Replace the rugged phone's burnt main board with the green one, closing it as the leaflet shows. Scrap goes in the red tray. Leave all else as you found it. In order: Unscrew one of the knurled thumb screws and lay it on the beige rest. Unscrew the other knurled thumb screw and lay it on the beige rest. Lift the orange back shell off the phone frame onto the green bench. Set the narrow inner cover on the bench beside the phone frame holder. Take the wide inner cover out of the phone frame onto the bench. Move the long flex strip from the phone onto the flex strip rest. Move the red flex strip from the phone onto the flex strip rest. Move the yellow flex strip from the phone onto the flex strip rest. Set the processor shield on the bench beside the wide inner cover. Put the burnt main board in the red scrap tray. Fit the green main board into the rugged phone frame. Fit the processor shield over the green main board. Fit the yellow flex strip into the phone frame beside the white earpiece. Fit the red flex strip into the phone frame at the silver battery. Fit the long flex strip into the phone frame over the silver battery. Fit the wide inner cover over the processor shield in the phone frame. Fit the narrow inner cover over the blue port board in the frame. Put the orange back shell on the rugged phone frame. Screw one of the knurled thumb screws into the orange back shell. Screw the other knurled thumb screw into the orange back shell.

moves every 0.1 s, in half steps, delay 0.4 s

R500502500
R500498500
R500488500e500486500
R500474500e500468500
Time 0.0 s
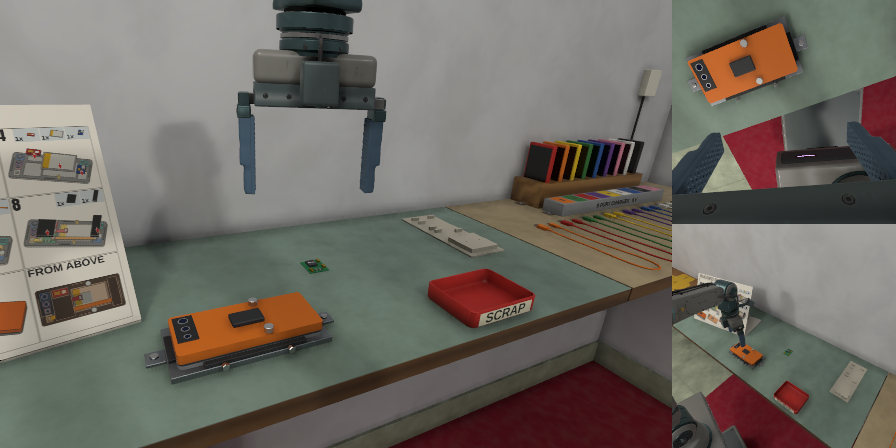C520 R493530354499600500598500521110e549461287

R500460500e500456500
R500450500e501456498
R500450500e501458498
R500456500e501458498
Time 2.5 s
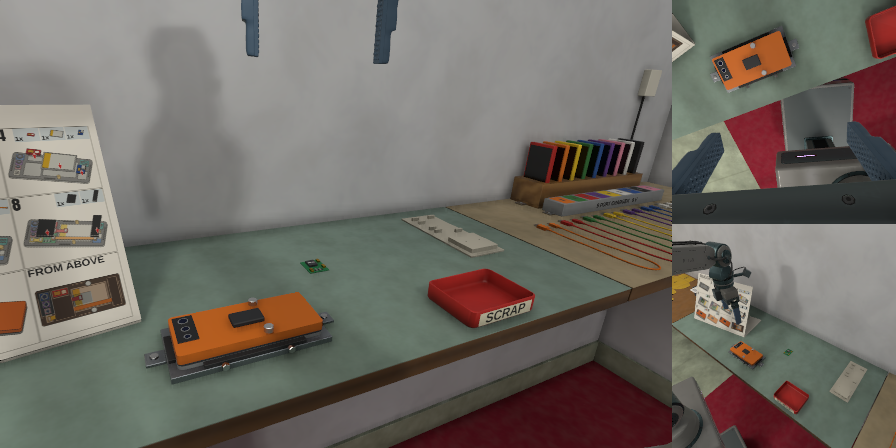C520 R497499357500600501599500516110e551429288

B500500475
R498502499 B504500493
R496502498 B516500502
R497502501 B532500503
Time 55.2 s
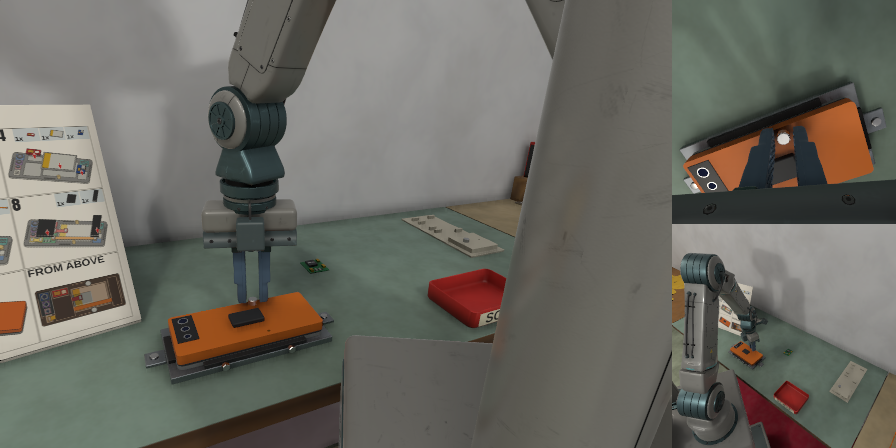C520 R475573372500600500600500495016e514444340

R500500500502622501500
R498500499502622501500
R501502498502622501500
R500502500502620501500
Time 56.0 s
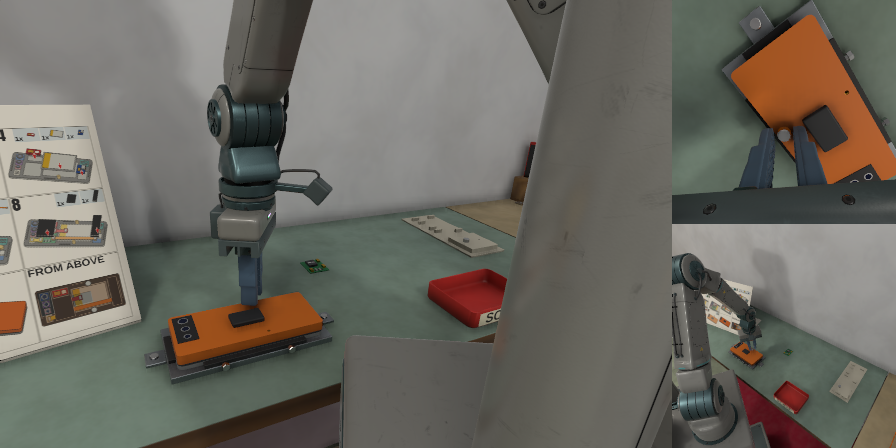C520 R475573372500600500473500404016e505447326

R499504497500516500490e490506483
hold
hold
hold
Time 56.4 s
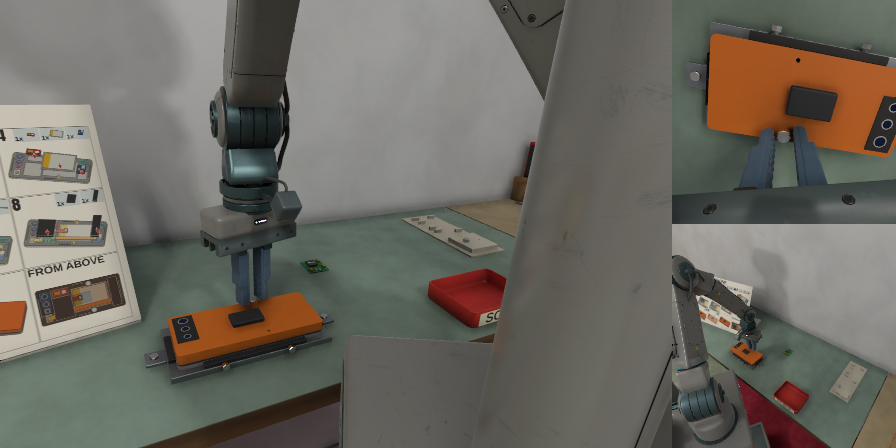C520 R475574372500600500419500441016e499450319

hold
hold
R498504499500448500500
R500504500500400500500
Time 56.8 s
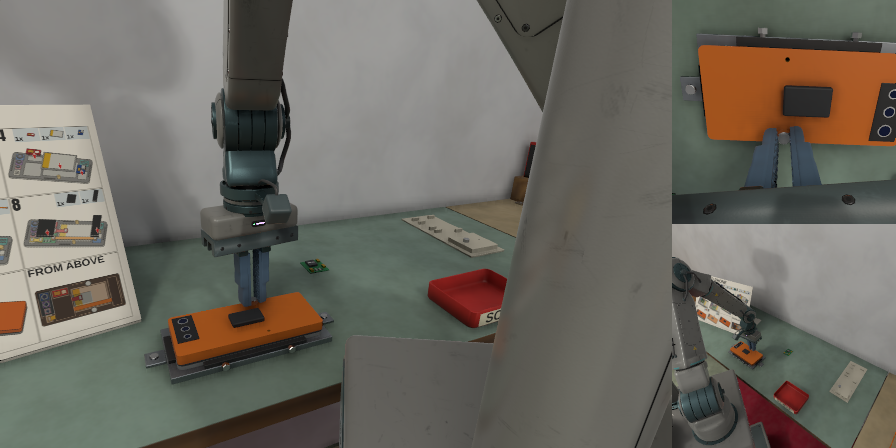C520 R475574372500600499417500444010e499451319

R500504500500378500500
R500504500498376499500
R500504500498374499500
R500504500498374499500
R500506500498376499500
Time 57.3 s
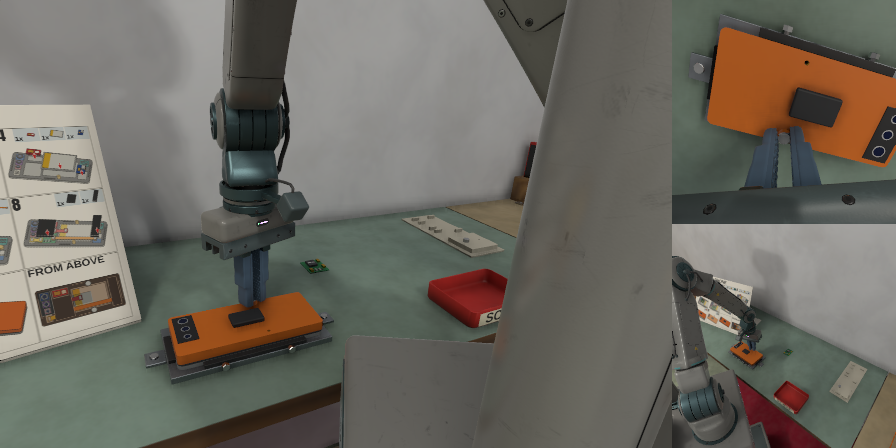C520 R475574372500600500451500413010e502448324

R502506501498376499500
R502506501497376501500
R501506503498376499500
R501506503498376499500
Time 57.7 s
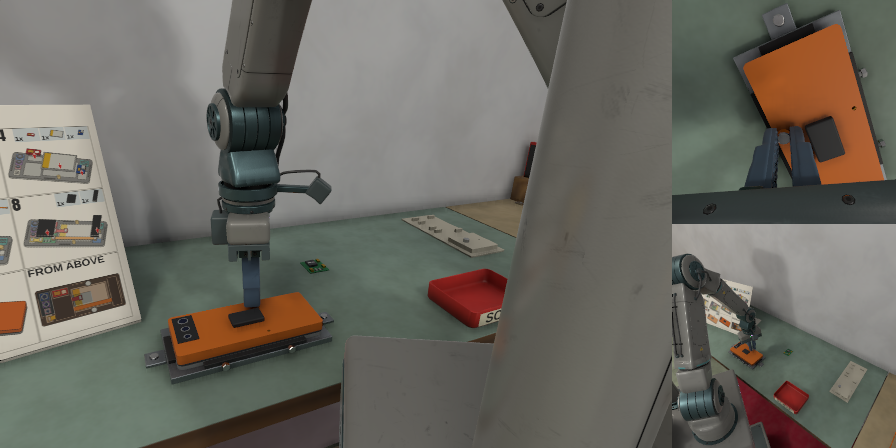C520 R475574371501600500538500407010e507446331

R501506503498376499500
R501506503498376499500
R501506503500376500500
R501506503500376500500
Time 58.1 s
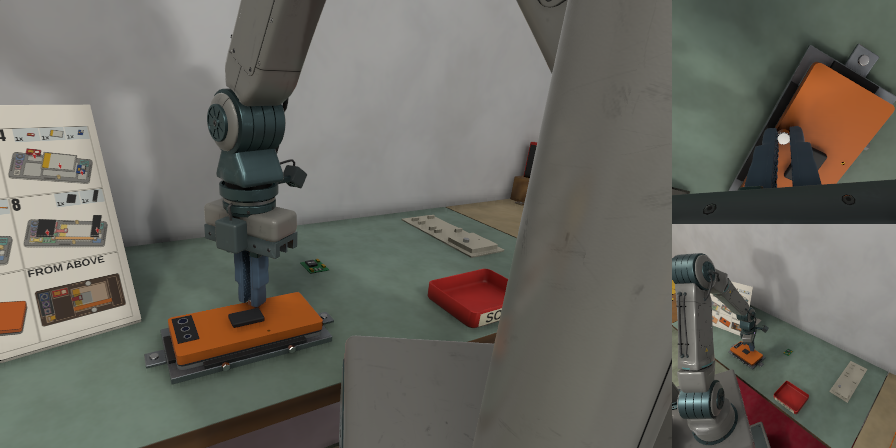C520 R475574371500600500596500472010e513445338

R501506503498376499500
R501508503498378499500
R501508503500378500500
R501508503500376500500
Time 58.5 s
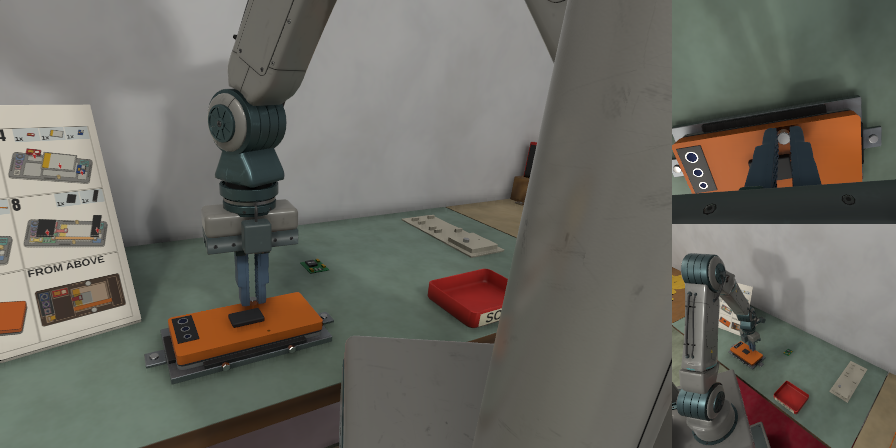C520 R475574371500600500582500558010e518444345

R501508503500376500500
R501508503500376500500
R501508503498376499500
R501508503498376499500
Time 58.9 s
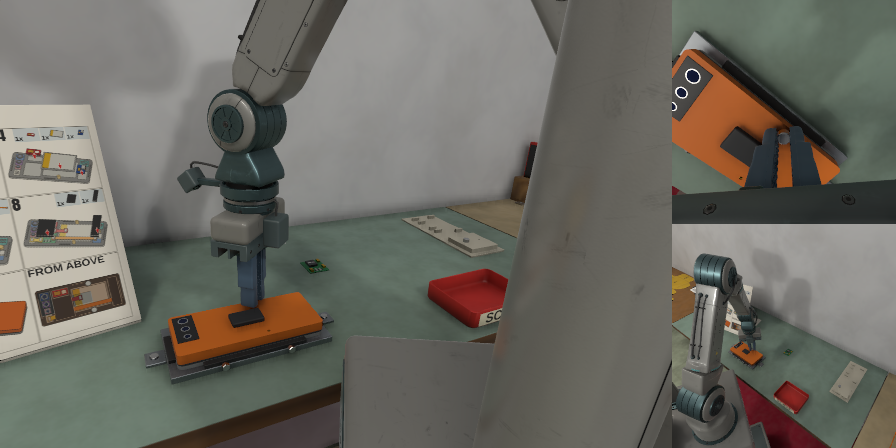C520 R475574371500600500507500600010e523445352

R501508503500376500500e523512532
R502508501500376500500e523514532
R502508501498376499500e525516537
R502508501498376499500
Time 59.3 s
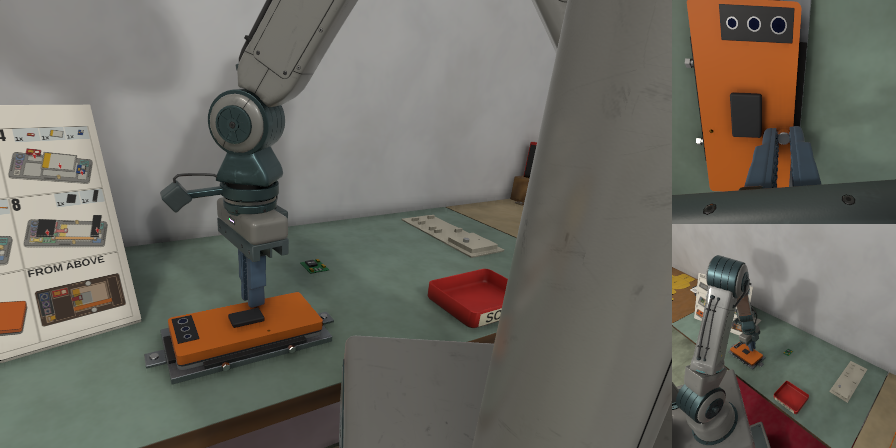C520 R475574371500600500426500567010e528447360

R502510501498376499500
R502510501498376499500
R502510501498380499500
R502510501498398499500
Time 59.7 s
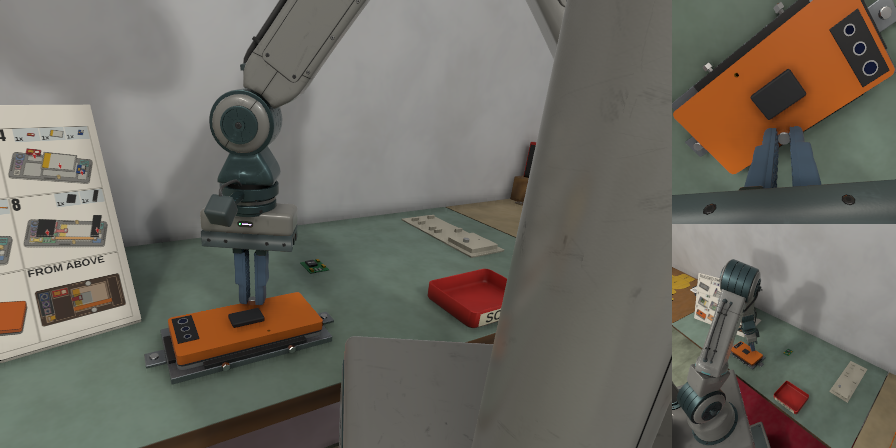C520 R475573371500600500401500484010e533450367

R502508501498422499500
R502506501500456500500
R502502501
hold
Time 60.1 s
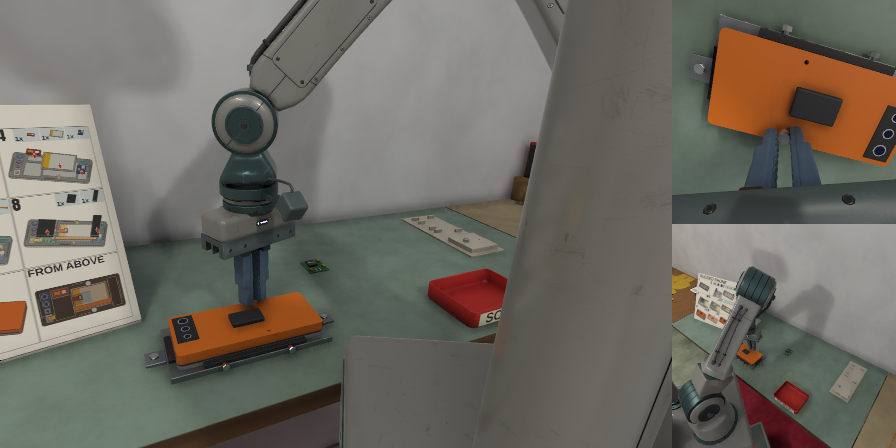C520 R475573371500600500449500414010e538455376

hold
hold
R502500501
R502496501
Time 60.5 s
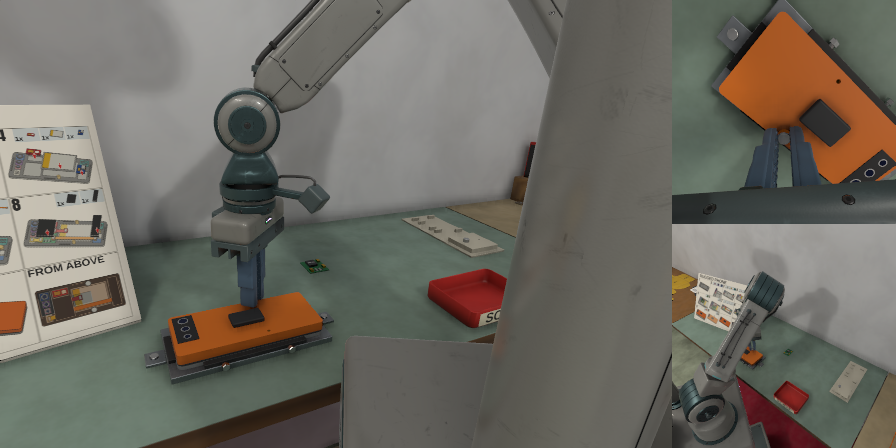C520 R475573371500600500474500404010e540457378

R502492501
R502488501
R500486500
R501484503500504500500
R514480513500524500500
R533476525500548500500
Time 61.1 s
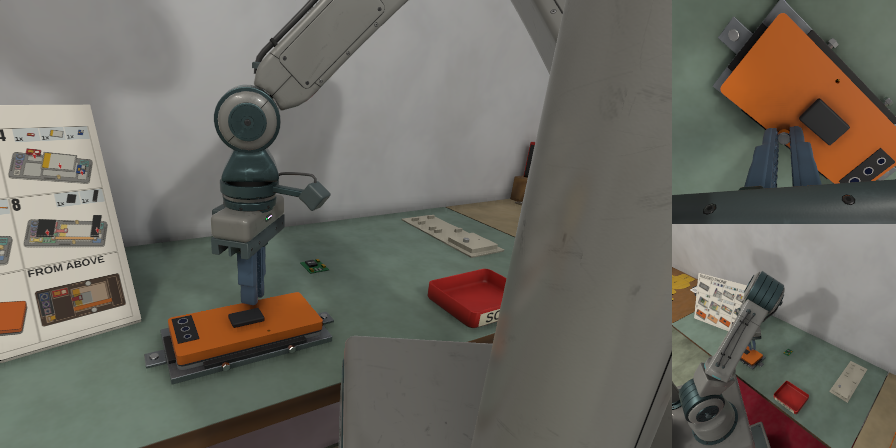C520 R475572371500600500473500404010e541456377

R559476546500574500500
R578480561500592500500
R593486572500602500500
R598490576501604498500
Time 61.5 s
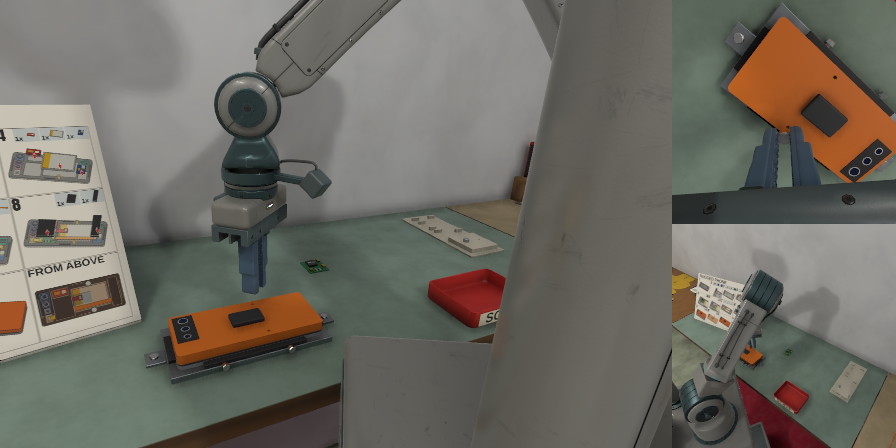C520 R477568373500600500462500407010e545452374

R601492579501604498500
R602496580501604498500
R606498582500604500500
R606500582500602500500
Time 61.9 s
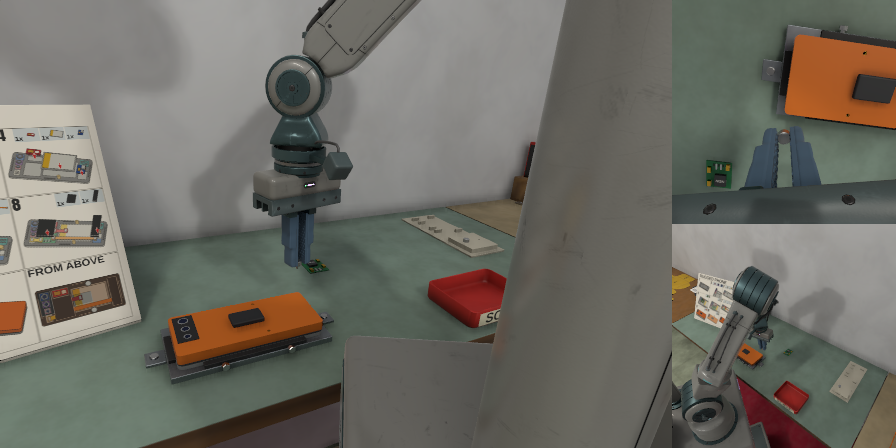C520 R494563387500600500413500451010e555445366

R605502584501602498500
R605506584502602496500
R605508584501600498500
R606510582503600499500
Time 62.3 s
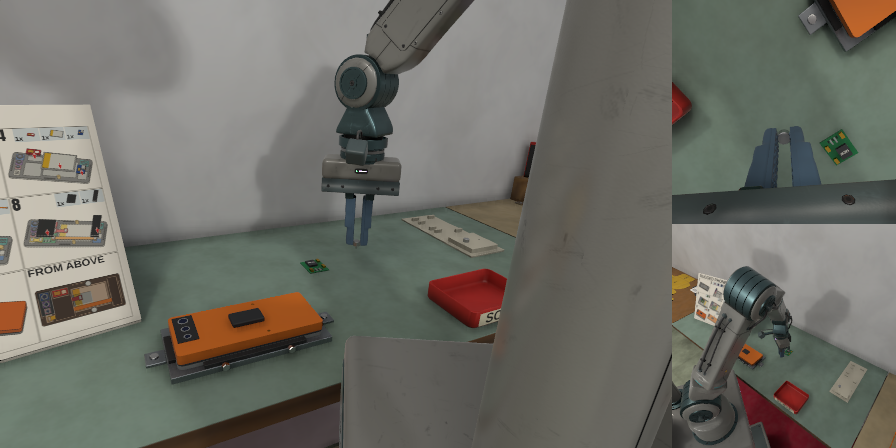C520 R515562404499600499403499526010e563443363

R606510582503600499500
R604512581501602498500
R605516584501602498500
R602520580501600498500
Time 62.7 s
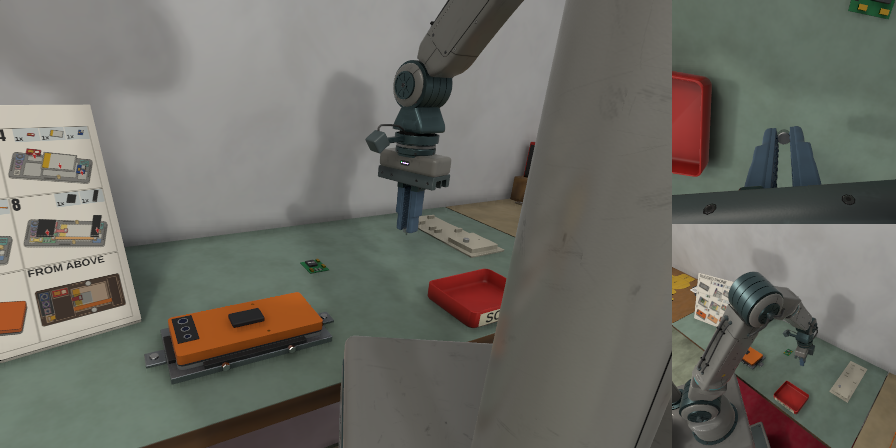C520 R537563422499600499447500585010e568446367

R592526573501594498500
R579530563501584498500
R557532545501556498500
R534530526501528498500
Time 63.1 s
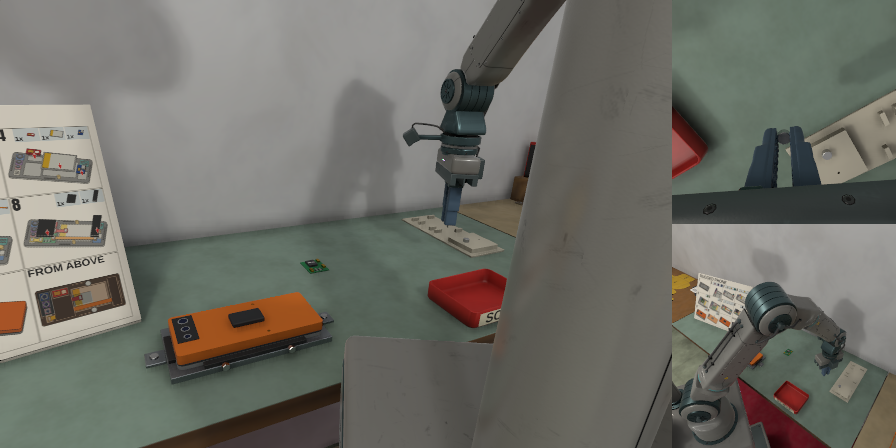C520 R559565440499600500519500598010e572453375

R517520512503510499500
hold
hold
hold
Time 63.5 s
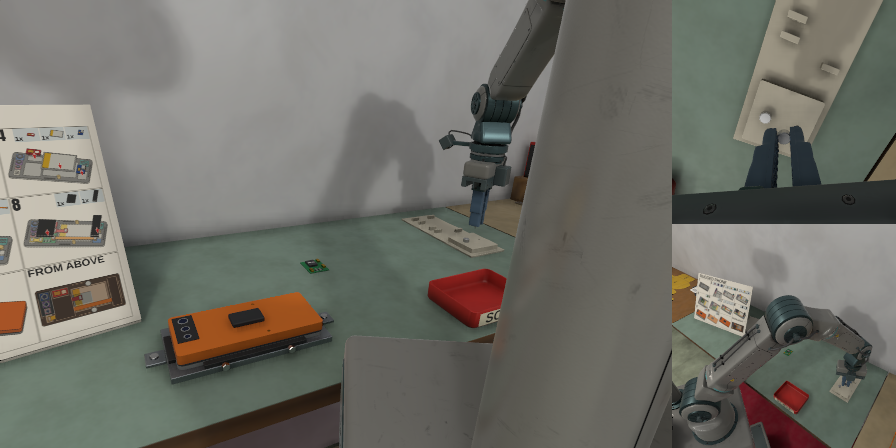C520 R574571451500600499565501576010e574461383

R500510496490500507500
R502518495482500516500
R503520497478500521500
R503516499480500520500
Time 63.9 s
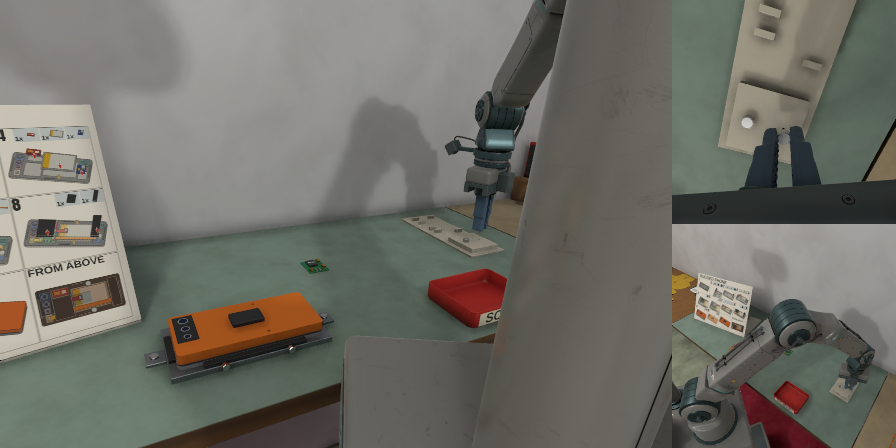C520 R575573452500600501566500575010e574461383

R500510500488500512500
R502508501497500503500
R500506500504500495500
R500506500509500491500
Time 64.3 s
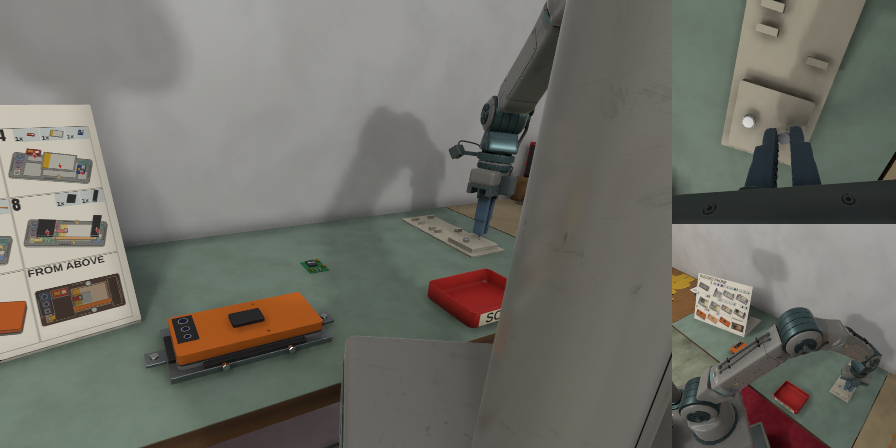C520 R576575452489599488566516574010e581469388

R500506500515500487500
R500508500518500484500
R500508500518500484500
R500508500512500488500
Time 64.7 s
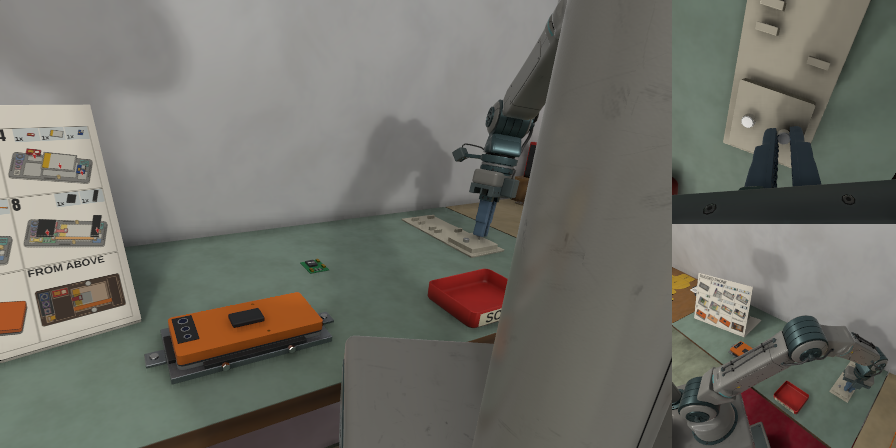C520 R576576452488598487565518573010e580469388

R500508500507500494500
hold
hold
R500502500
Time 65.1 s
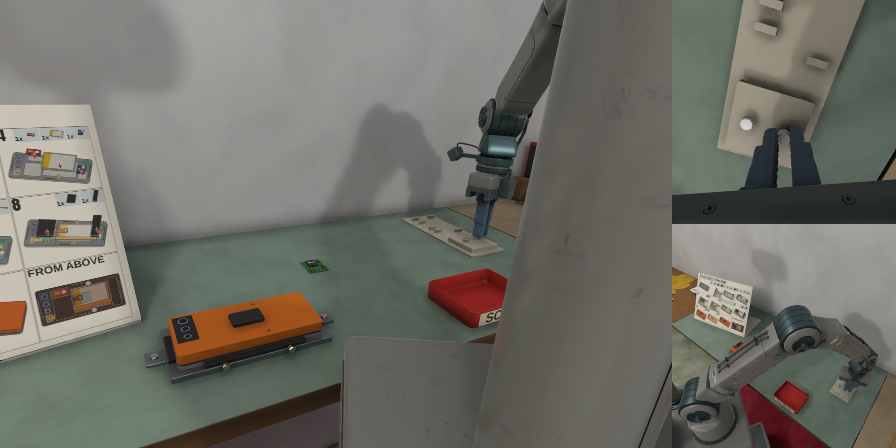C520 R576576452498600498567502575010e575463385

R499494502
R499486502
R497482503
hold
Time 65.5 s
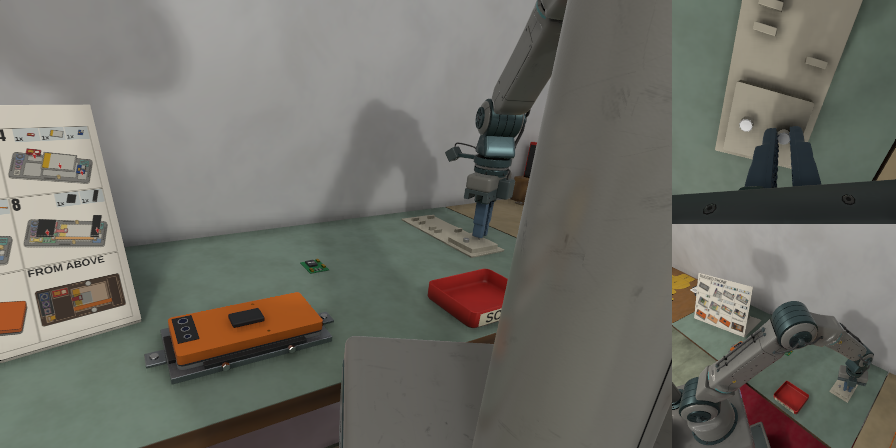C520 R576576452499600500567500575010e575463384

R499498502
hold
hold
R501508498490500507500
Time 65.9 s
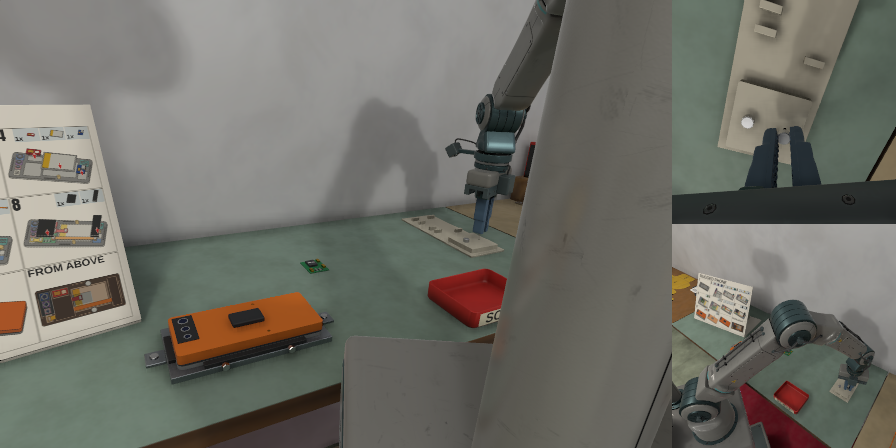C520 R575573452500600500567500575010e574461383

R503516497483500514500
R505520498479500519500
R503516499480500520500
R500510500488500512500
hold
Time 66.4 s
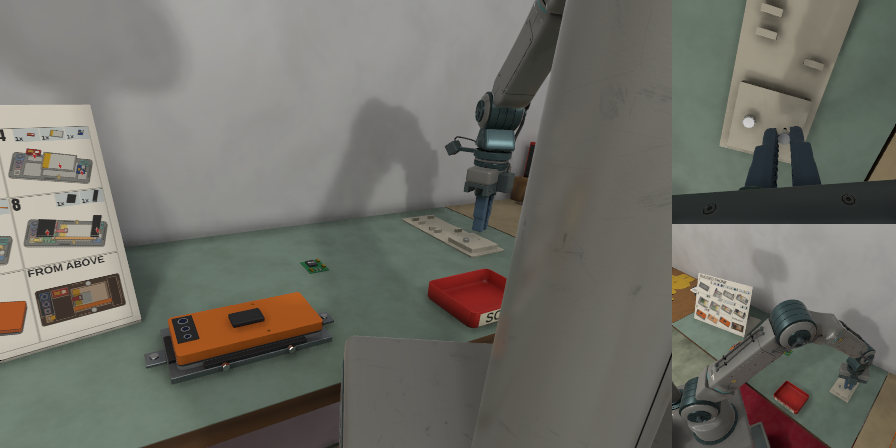C520 R575574452497600496567505574010e577464385

R499504502504500495500
R499504502509500491500
R500504500515500487500
R501502498518500484500
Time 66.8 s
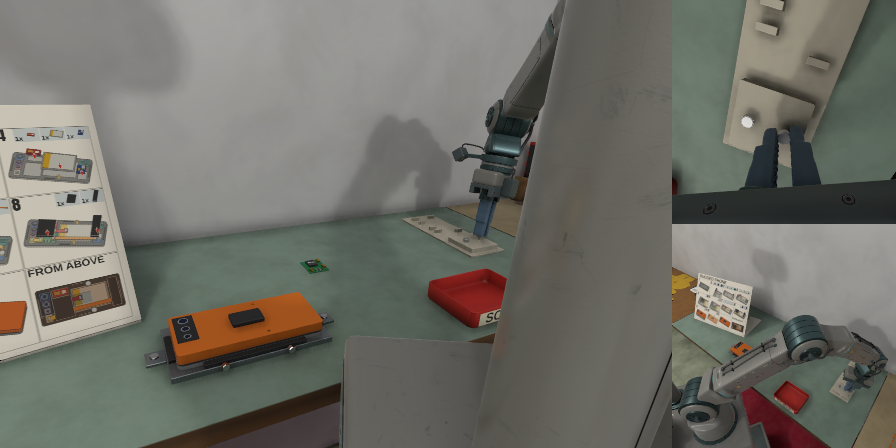C520 R576576452486598485565521573010e582470389

R501502498518500484500
R498502499514500489500
hold
hold
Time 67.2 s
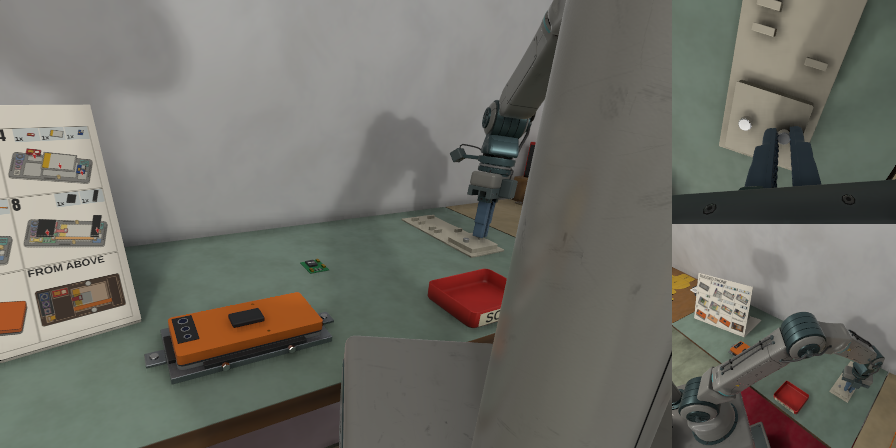C520 R576577452493599492566510574010e578466386

hold
R500506500
R500508500
hold
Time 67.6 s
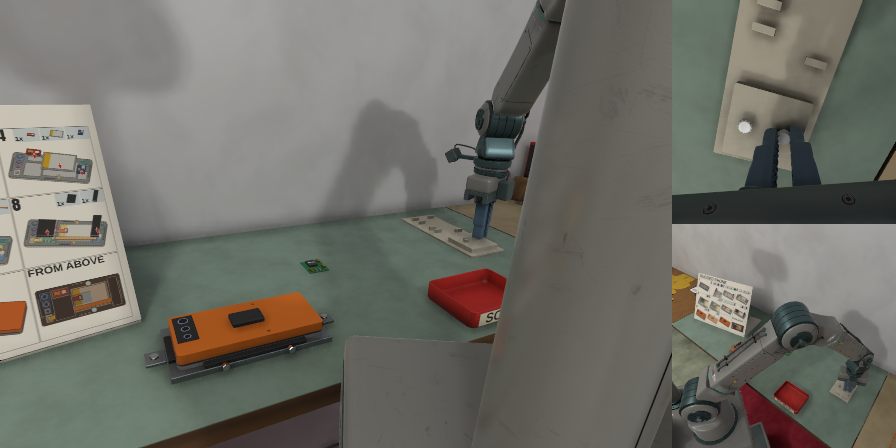C520 R576577452500600500567500575010e575463384

R500504500
hold
hold
R500504500501500498510
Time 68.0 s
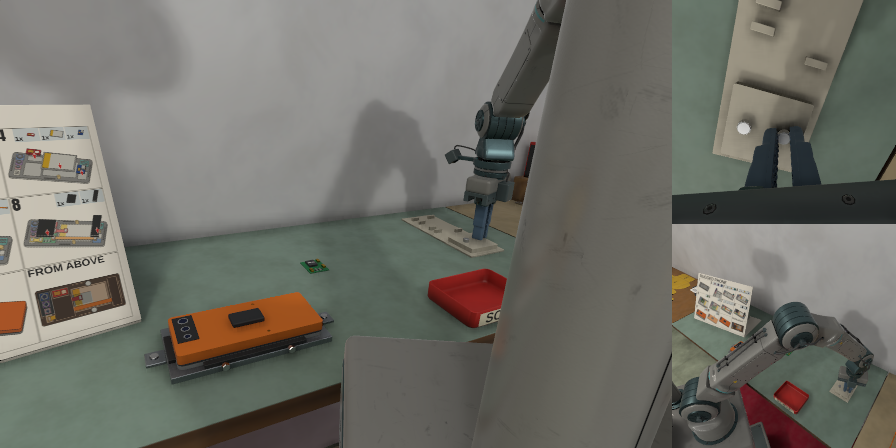C520 R576577452499600500567500574010e575463385

R500504500501500498507
hold
hold
hold
hold
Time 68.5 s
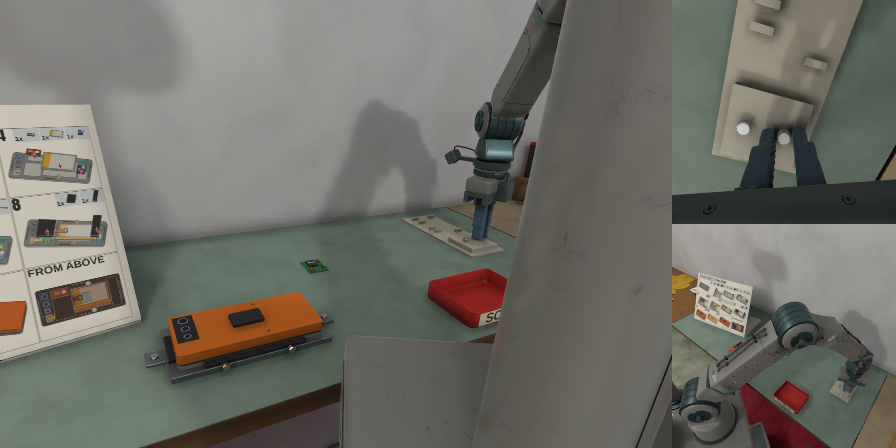C520 R576578452500600500567499574017e574463385

R500498500
R500494500
R500490500
R499484497
R486474487500502500500
R469468471500504500537
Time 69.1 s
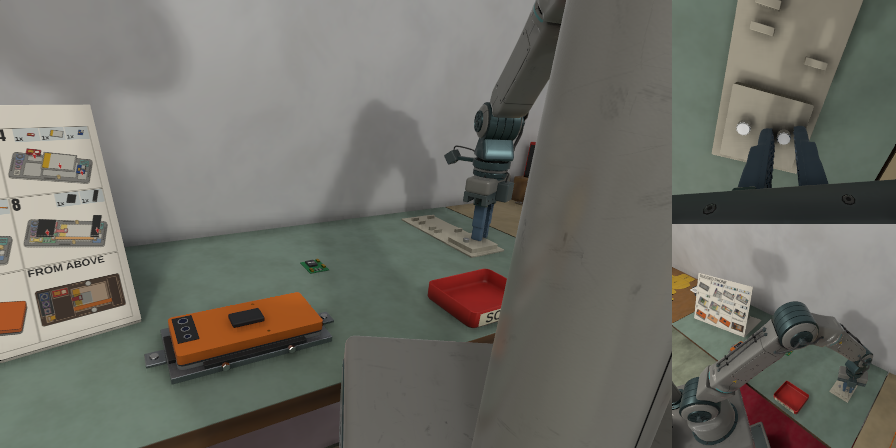C520 R576577452500600500567499574017e574463385

R439466449500508500500
R418470429499510502500
R404476416500512500500
R399482412500512500500
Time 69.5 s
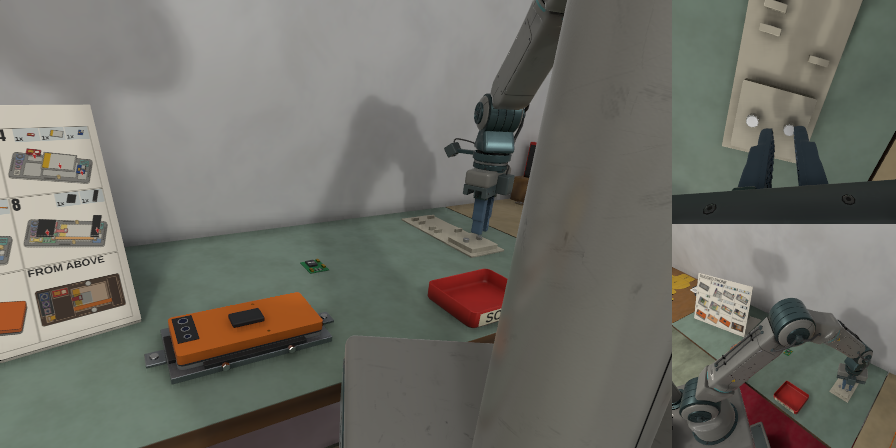C520 R573572449500600501568499574032e572458381

R395488410500510500500
R395490410497510501500
R395494410497510501500
R395496410500510500500
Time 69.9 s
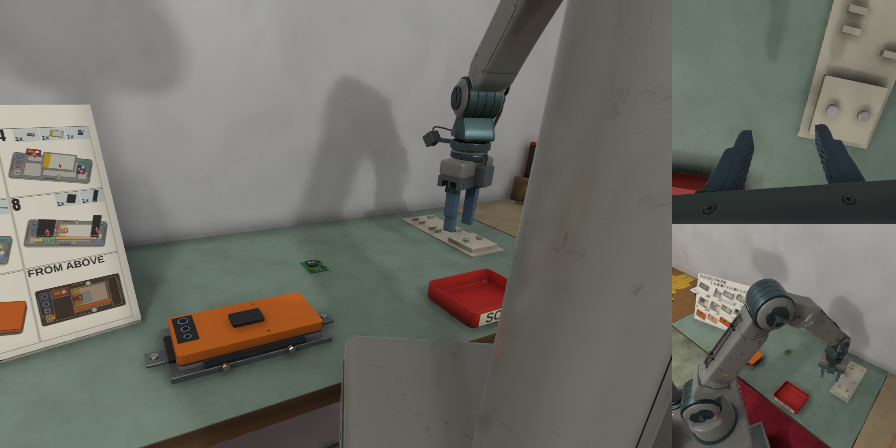C520 R554566432500600501573499568054e562447370

R395498410500510500500
R395498410500510500500
R397502411499510502500
R398504409499510502500
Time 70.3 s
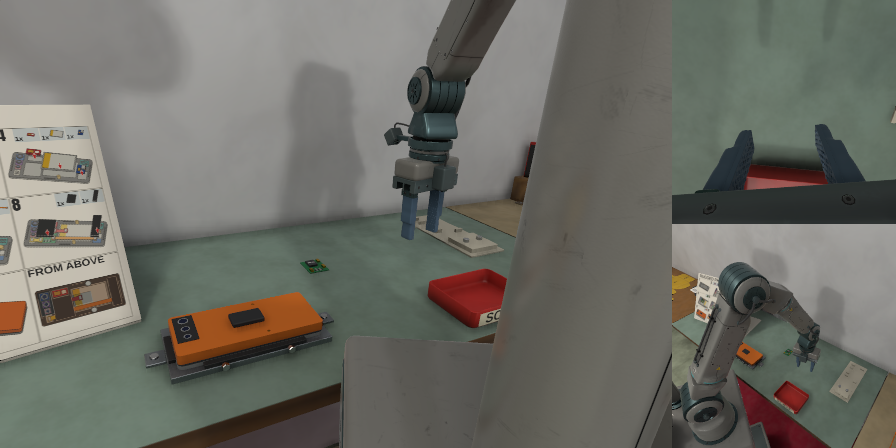C520 R532564413500600501578499562054e552441359

R395506410500510500500
R395506410500510500500
R395510410500510500500
R399514412499510502500
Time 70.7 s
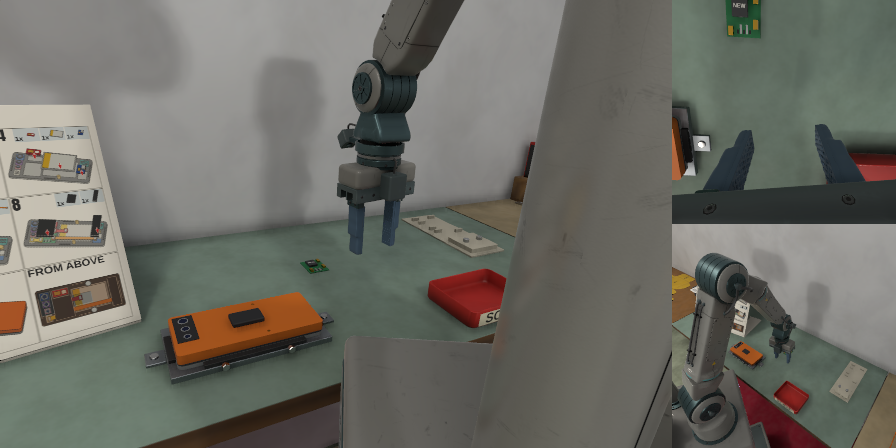C520 R510564394500600500583500556054e542438350

R405518419499510502500
R416522428500510500500
R440526447500506500500
R462526468
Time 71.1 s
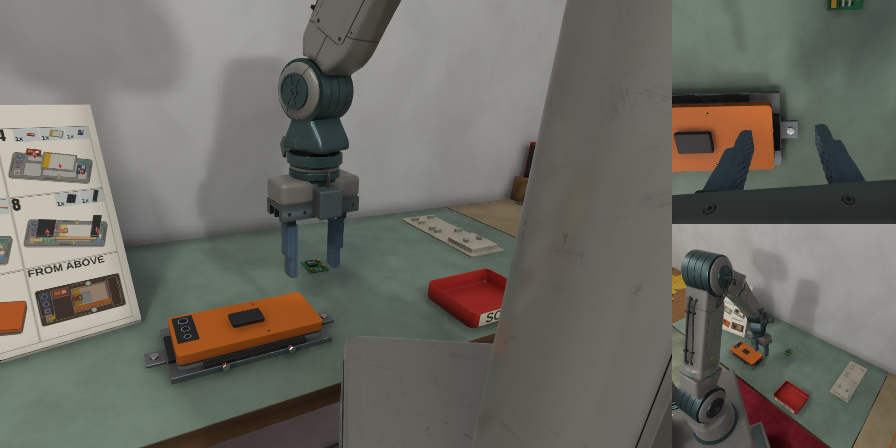C520 R489566374500600501586499550054e532438344

R484518486499502502500
hold
hold
hold
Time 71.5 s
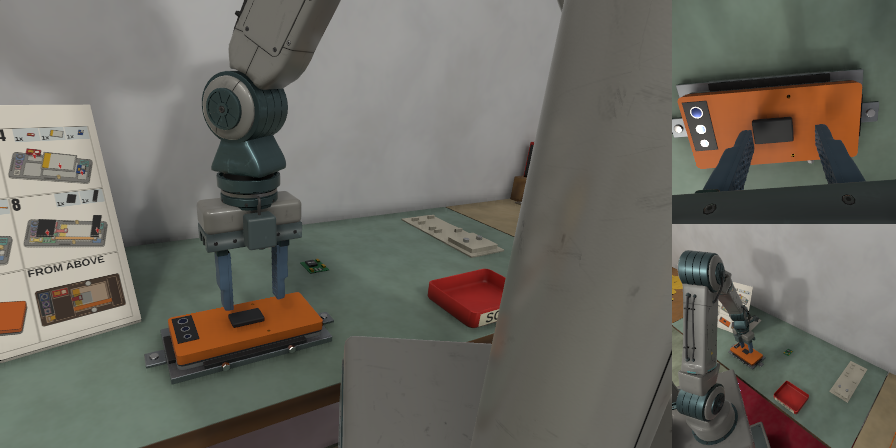C520 R475570363500600500589499546054e521441342

R500510500
R498520499
R500520500
R500512500
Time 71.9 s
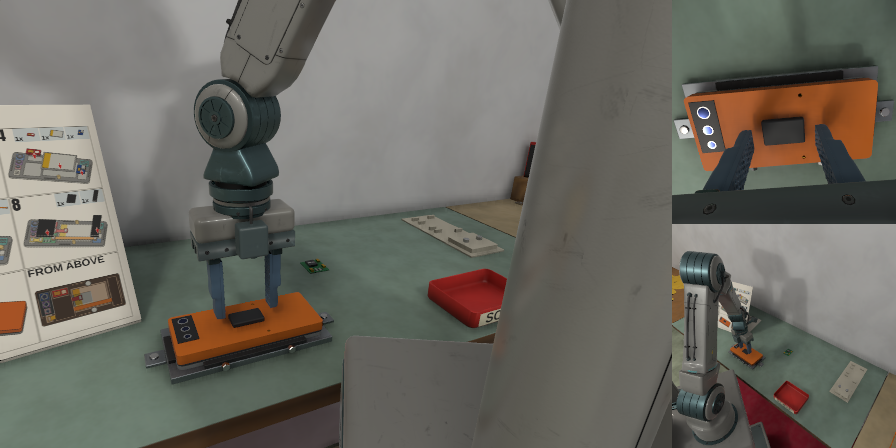C520 R475571362500600500589500545054e521442342

R502506501
R500506500
R500504500
R500502500
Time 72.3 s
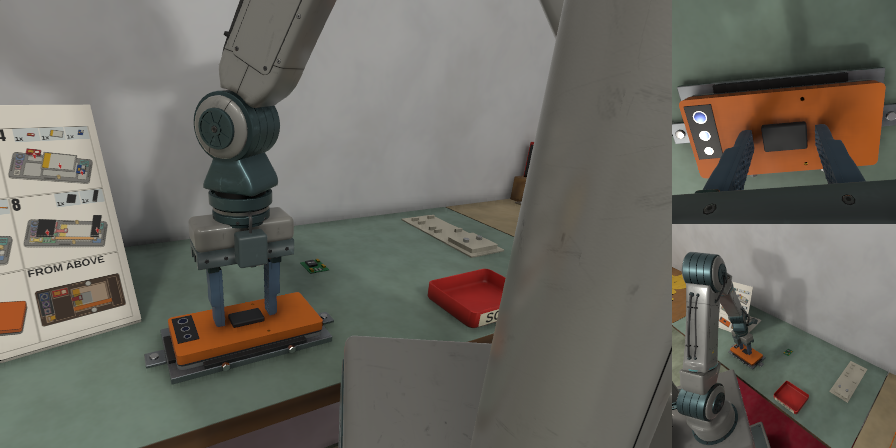C520 R475574362500600500589500545054e519443343

R500500500500500500477
R500502500
hold
hold
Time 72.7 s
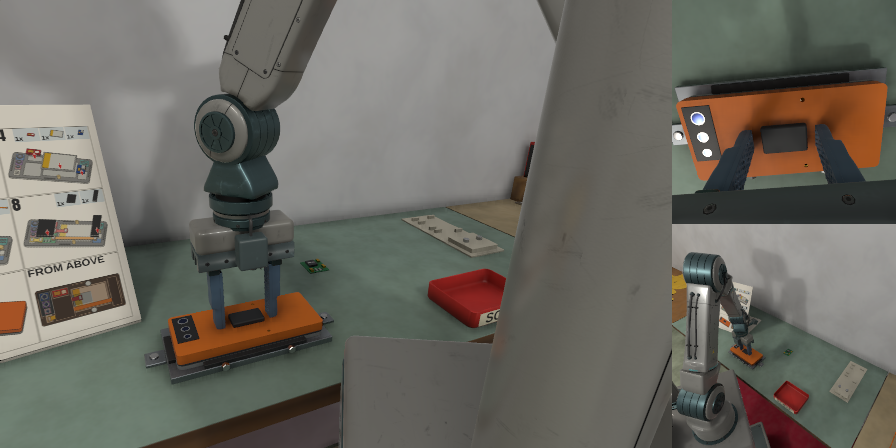C520 R474574362500600500589500545054e518443344

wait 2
R500500500500500500490
R500496500
R500490500
R500484500
R500476500
R500484500
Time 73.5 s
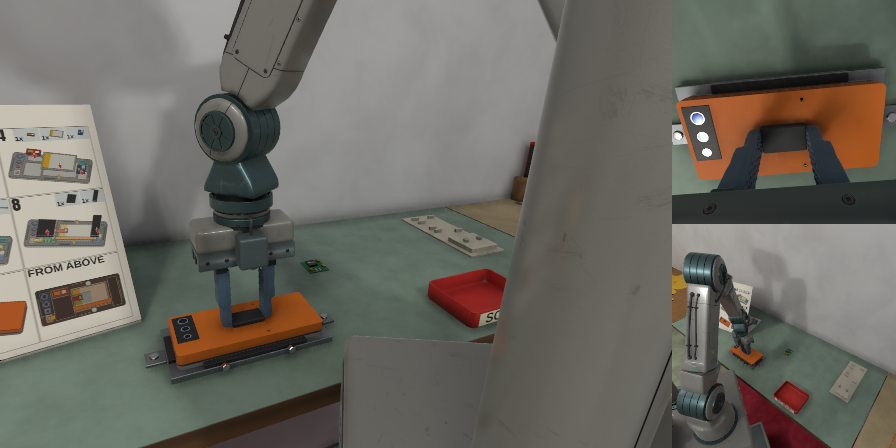C520 R475574362500600500589500545039e519443343

R500484500
R501480503
R496478518
R488478538
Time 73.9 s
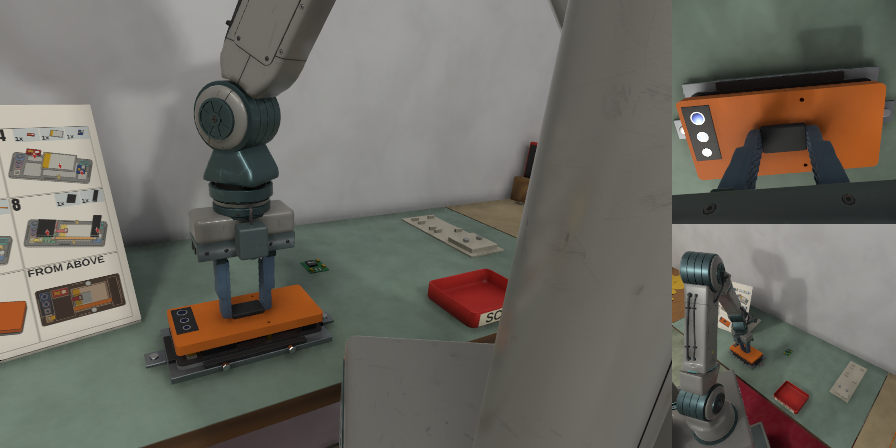C520 R474571362500600500589500546039e521441342

R476484568
R470494592
R465508609
R463516613
